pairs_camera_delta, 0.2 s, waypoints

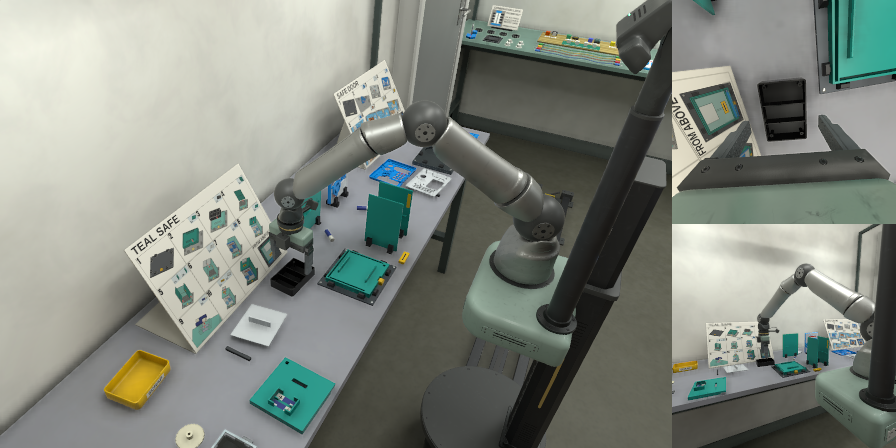R -120 103 1368, -3 79 61, 84 35 -41, 97. Camera 989, 3 -79 -61

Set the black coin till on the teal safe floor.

position x=+0 y=+3 z=+2
